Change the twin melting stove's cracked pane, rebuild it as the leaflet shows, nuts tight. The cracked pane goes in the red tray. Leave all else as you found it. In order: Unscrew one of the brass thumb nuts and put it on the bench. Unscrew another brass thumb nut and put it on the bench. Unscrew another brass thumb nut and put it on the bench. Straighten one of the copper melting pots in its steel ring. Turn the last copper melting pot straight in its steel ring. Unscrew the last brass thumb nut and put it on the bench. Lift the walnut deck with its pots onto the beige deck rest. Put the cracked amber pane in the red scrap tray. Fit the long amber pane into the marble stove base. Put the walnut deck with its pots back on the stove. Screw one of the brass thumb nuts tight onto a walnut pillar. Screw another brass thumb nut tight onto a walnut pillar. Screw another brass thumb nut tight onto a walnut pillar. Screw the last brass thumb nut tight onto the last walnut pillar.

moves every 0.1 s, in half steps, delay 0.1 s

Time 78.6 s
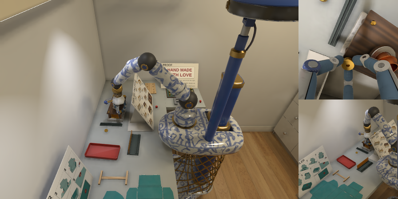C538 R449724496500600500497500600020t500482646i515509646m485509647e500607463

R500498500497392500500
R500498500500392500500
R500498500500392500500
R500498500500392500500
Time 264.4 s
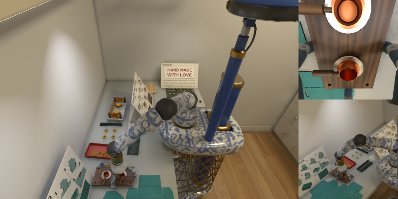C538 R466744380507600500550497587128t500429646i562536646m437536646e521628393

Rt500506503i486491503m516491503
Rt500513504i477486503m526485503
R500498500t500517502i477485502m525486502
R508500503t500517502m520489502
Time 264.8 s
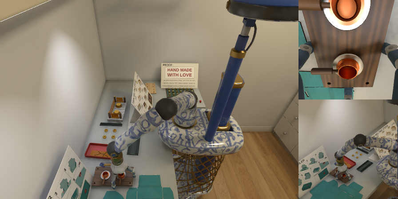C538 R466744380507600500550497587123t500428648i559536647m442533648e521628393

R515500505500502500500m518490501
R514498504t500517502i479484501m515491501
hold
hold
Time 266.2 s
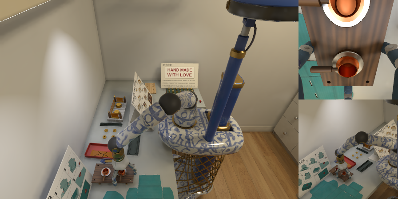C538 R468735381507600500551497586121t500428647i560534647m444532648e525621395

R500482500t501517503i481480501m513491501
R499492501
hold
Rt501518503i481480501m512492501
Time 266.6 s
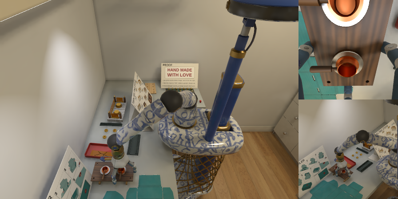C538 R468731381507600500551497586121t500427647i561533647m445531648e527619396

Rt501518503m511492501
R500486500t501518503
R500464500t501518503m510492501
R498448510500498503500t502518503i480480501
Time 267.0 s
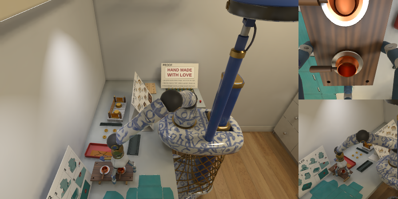C538 R468729381507600500551497586121t500426647i561533647m445531648e527618396

R492446531500492503500t502518503i480479501m509492501
R483456553501484501500t502518503
R477476571500480500500t502518503m509493501
R475492581500476500500t502518503
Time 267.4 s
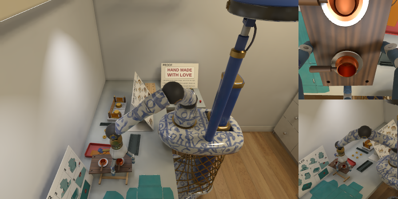C538 R465720389506600500543497590121t500426647i561532647m444530648e528612401

R474496585501476501500t502518503m508493501
R472496583501476501500t502518503
R474498585501476501500t502518503e471496528
R474498585501476501500t502518503
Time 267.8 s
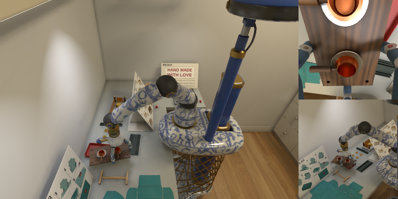C538 R459720408506600502525497597122t500426647i560532648m444530648e522609409

R475496584501476501500t502518503m508493501
R474496582499476501500t502518503i481480501
R472496583499476501500t502518503i480480501m507493501
R474496585501476501500t502518503
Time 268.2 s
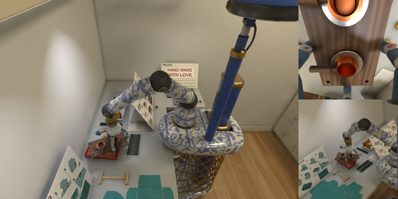C538 R454720427506600503507497600122t500426647i560532648m444530648e515608416

R475496584501476501500t502518503
R475498584500476503500t502519503i481480501
R476498585500476503500t503519503m507494501
R479496582500478503500t503519503
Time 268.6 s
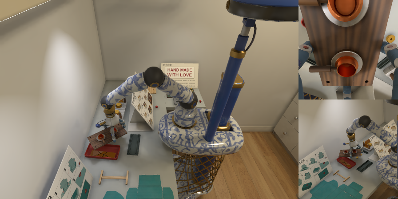C538 R448720446505600505488496599122t500426647i560533648m443530648e508608426

R482496583500478503500t503519503
R488498580500478500500t503519503
R491498580500478500500t503519503
R492498579500478503500t503519503
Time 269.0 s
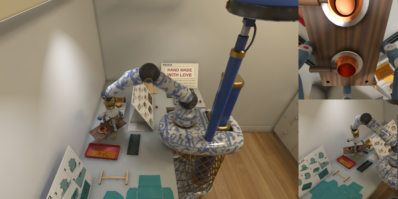C538 R445720464505600506470496595122t500426647i560533648m443530648e503608436

R494498578500478503500t503519503
R497498578499480501500t503519503
R497500578499480501500t503519503
R495498579500478503500t503519503
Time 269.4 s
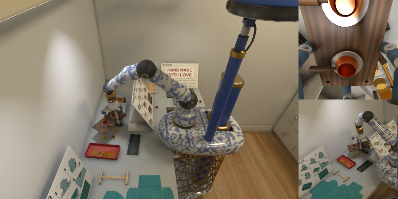C538 R443720481504600506455496589122t500426647i560533648m443530648e500609446

R495498579501478501500t503519503m506493501
R495498579500480500500t503519503e486514542
R497500578499480501500t503519503
R497498578499478501500t503519503
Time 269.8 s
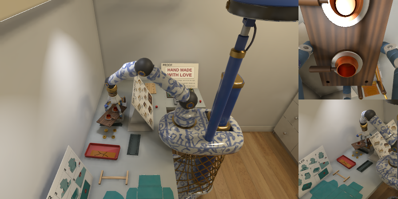C538 R442721499503600507441496580122t500426647i560533648m443529648e497611456

R497498578499478501500t503519503
R495500579500480503500t503519503
R495500579500480503500t503519503
R497498578500478500500t503519503
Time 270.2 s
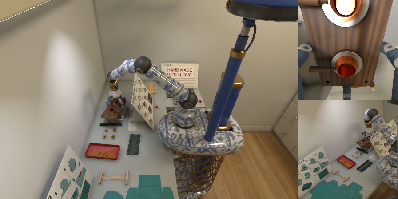C538 R441721517501600508428495570122t500426647i560533648m443529648e495615467

R495498576500478500500t502519503m507494501
R497498566499482501500t502519503
R498498549500488503500t502519503
R500498527500494503500t502519503
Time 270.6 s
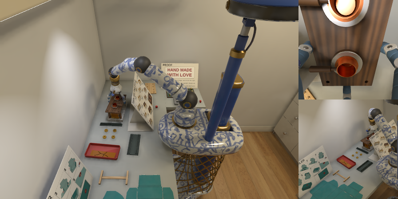C538 R441722532500600508419496558122t500426647i560533648m443529648e494620479

R501496510500498500500t502519503
Rt502519503
Rt502519503
Rt502519503
R499498499497498500500t502519503
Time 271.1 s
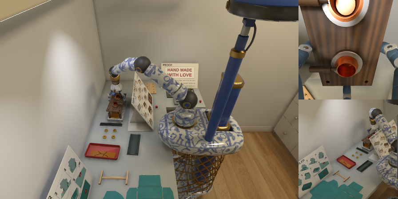C538 R441722535500600509418495556122t500426647i560533648m443529648e494621481

R497504497t502519503
R497506497499498499500t502519503
R499504499499498499500t502519503
R500502500t502519503
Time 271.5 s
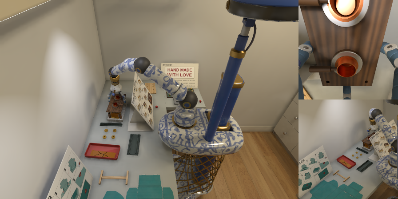C538 R440723534501600508417496555122t500426647i560533648m443529648e493622481

R499500501t502519503
R497500500497500500500t502519503
R500498497t502519503i481479501
R502498496t502519503
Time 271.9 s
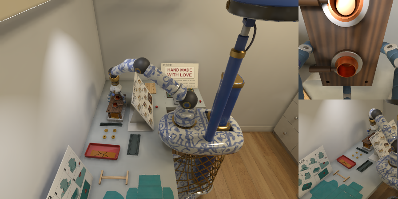C538 R440724534501600508416496555122t500426647i560533648m443530648e493623482

R504498496t502519503i482480501
R504498499t502519503
R504500502t502519503
R503500503t502519503
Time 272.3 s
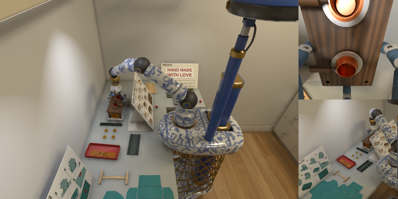C538 R440724534501600508417496555122t500426647i559533648m443529648e493622482

R500498503t502519503
R499498501t502519503i481479501
Rt502519503m506495500
R499498499t502519503
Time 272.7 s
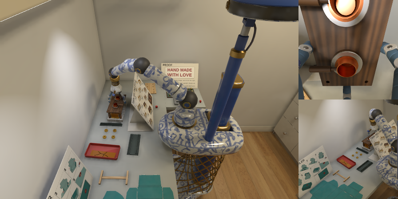C538 R440725535501600508417497555122t500426647i559533648m443529648e493623482

R500498497t502519503i482480501
Rt502519503
Rt502519503
Rt502519503
R500498500t502519503
R500504497496500501500t502519503
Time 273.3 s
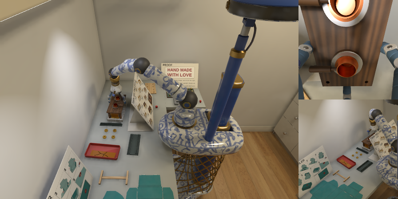C538 R440725534501600508416496555122t500426647i559533648m443530648e493623482

R501508499t502519503i481479501
R503506500496500501500t502519503
R501502501t502519503i482480501
R499498501t502519503
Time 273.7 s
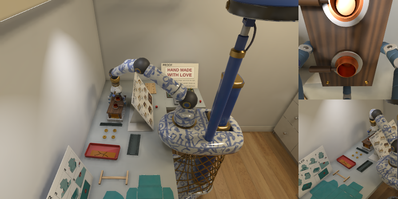C538 R440727534500600506416497555122t500426647i559533648m443530648e493624483

R497498500t502519503
R496498496t502520503i481479501
R498498494t502520503
R502498496t502520503
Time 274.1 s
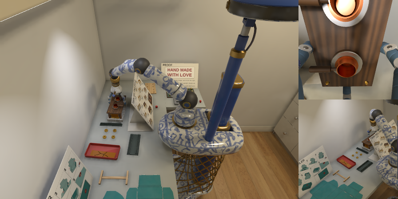C538 R440727534500600506416497555122t500426647i559533648m442529648e493624483

R503500497t502520503i482480501m507495501
R503500500t502519503
R501500501t502519503
R499498501t502519503
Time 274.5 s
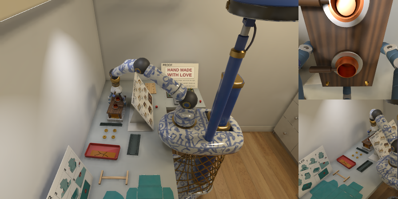C538 R440727534500600505416497555122t500426647i559533648m442530647e493624483

R497498500t502519503
R499500499t502519503i481479500
R500502497t502519503
R500502497t502519503
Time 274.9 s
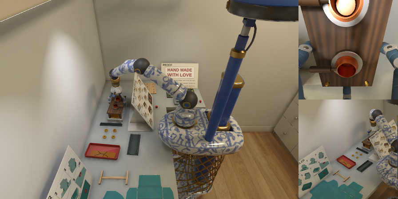C538 R440728534500600506416497555122t500426647i559533648m442530648e492625483

Rt502519503i482479501
Rt502519503
Rt502519503
Rt502519503m507495501
Rt502519503
R500502500500500500500t501511502i489490501m504497500
Rt500501500i499499500m501500500
Rt500499500i501500500m499501500
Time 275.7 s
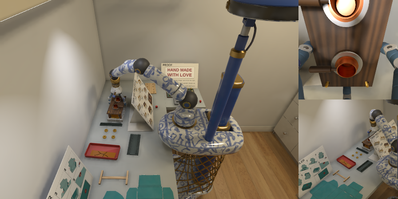C538 R440728534500600506416497554122t500426647i559533648m442530647e492625483

Rt500498500i502500500m499501500
Rt500498500m498501500
Rt500498500i502501500m498501500
Rt500494499i508504500m491506500
Rt500494500i508505500m489508500
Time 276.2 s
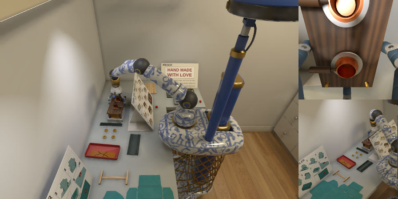C538 R440729534500600506416497554128t500422647i562535648m440531647e492625483

Rt500496500i507504499m491508499
Rt500500501i503502499
Rt500501500
Rt500501500
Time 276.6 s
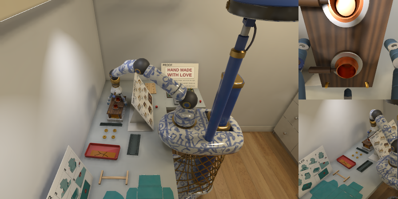C538 R440729534500600506416497555142t500417647i570540647m429540647e492625483

R500492500
R500478500
R501462499
R501452499
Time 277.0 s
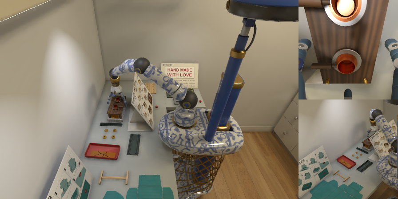C538 R440725534500600506416497555142t500418647i571540647m429540646e493624483

R500452500
R500466500
R500480500
R499492499
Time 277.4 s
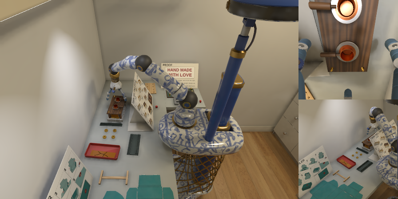C538 R440717534500600506416497555142t500418647i571540647m429540646e495619482

hold
hold
hold
hold
R500488484500496500500t500502500i498499500m503499500
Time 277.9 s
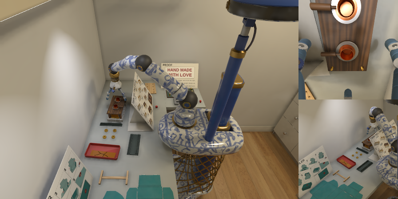C538 R440716534500600506416497555142t500418647i571540647m429540646e495619482

R502478463499492499500t500508500i493496500m507496500
R503482434499486499500t500512500i490494500m511494500
R501494408499482499500t500511500i490495500m510494500
R502498397499482499500t500509500i490495500m510495500
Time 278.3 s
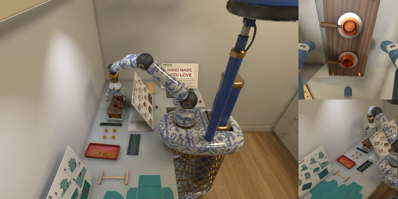C538 R440713523500600505412497548128t500427647i562536647m438536647e497614477

R503498395499484499500t500506500i490495500m510494500
R502500394497484500500t500505500i490494500m510494500
R502500394497482500500t500505500i491494500m510494500e513480448
R503498395497482497500t500507500i490494500m510494500
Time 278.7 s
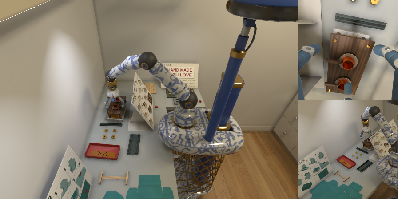C538 R440713500499600504407498536105t500436647i551530647m449529647e501607466

R502498397497482497500t500508500i490494500m510494500
R502500397497482500500t500509500i490494500m510494500
R502500397497482500500t500509500i490494500m511494500
R501500395499484499500t500509500i489494500m511494500
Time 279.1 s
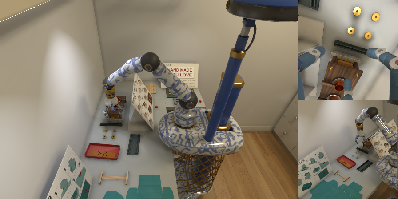C538 R441713476499600503403498522081t500445647i540523647m461522647e504603455

R502506400499482499500t500508500i489494500m511494500
R502534418496480498500t500510500i489494500m511494500
R501564441496480498500t500512500i495497500m505497500
R499580469497482500500t500512500i495497500m505497500
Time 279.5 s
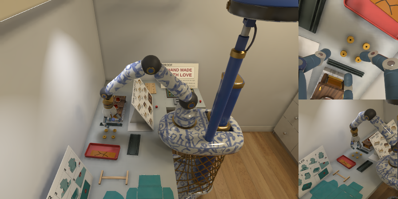C538 R441718456500600501400500508054t500457647i528516647m473515647e505604447

R502578490497486500500t500513500i496498500
R503558500497490500500t500503499i496498499m504498499
R500536503499494501500t500507497i489494496m510494496
R500516500t500505500i499500500m501500500
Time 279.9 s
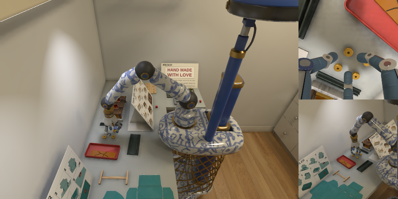C538 R441733454501600500400501498040t500468647i523513647m477513646e497611447

R501504501t500507499i495497498m505497498
R501500501500500500500t500510498i490494496m510495496
Rt500499500i503501501m497502501
R500500500t500498501i506503502
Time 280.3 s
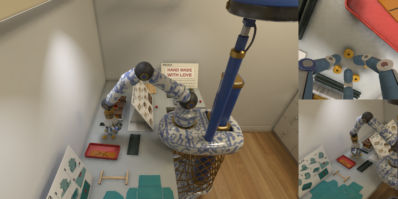C538 R441734454500600500400500498021t500478645i515509643m486508643e497612447

R500512500
R500528500
R499534501m498501501
R501534501
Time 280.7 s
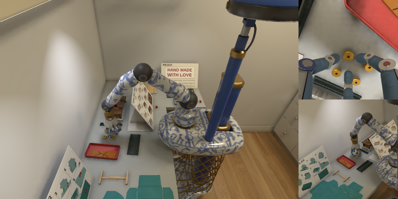C538 R441739454500600500400500498035t500474646i522513646m478513646e495614447

R503528500
R500522500
R500518500
R500514500
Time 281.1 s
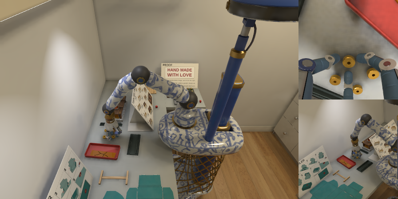C538 R441745454500600500400500498036t500474646i523513646m477513647e492618448

R500508500
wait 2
R501500499
R501498499t500502500i498499500m502499500
R500498500t500508500i493496500m507496500
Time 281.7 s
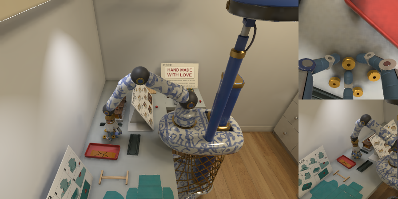C538 R441746454500600500400500498036t500474646i523513646m477513647e492619447

Rt500511500i490494500m510494500
Rt500501499i498499499m502499499
Rt500504498i494497497m507496497
Rt500507497i490495495m510494495
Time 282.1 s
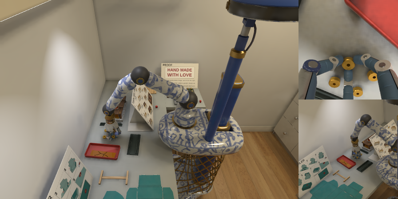C538 R441745454500600500400500498024t500480646i517510646m483510647e492619448

Rt500507498i491495496m509495496
Rt500505499i494496498m506497498
Rm506497497
hold
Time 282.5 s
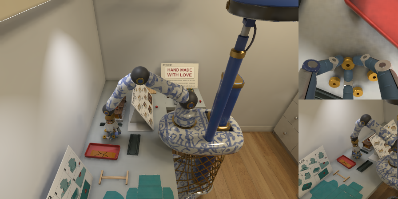C538 R441745454500600500400500498020t500481646i516509646m485509646e492619448

hold
R500478500500496500500
R500454500500492500500
R501428501500476500500
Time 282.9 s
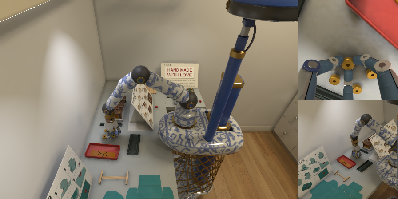C538 R441742454500600500400500496020t500481646i516509646m485509646e492618448

R501410501500458500500
R499402508500448500500t500506497i493496496m507496497
R499406520499446499500t500507497i492495496m508496496
R497432551500444497500t500508496i491494495m509495495e525472534
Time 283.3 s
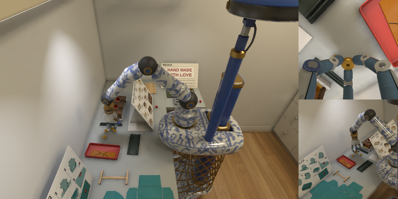C538 R441723455499600500407499464020t500482646i516509646m485509646e501607451

R494464583501442499500
R494488599500446500500t500507497m509495496
R494496602500450500500
R495498603500450500500
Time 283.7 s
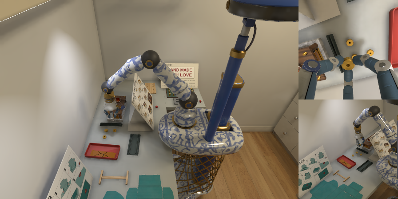C538 R440716473500600500429500429020t500482646i516509646m485509646e504603461

R495500603500450500500
R494500604500450500500
R494500602500450500500
R497500602500450500500
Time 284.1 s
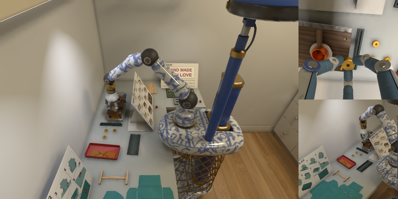C538 R439715496500600500461500408020t500482646i515509646m485509646e504607476

R500500602501450501500
R511500600501450501500
R522500598501450501500
R534500598500450500500
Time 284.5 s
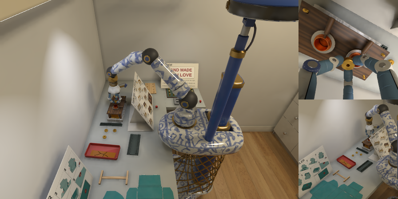C538 R441716519501600500499500400020t500482646i515509646m485509646e505612489

R540500593500452500500
R537500584501456501500
R534498574501460501500
R524500554500472500500
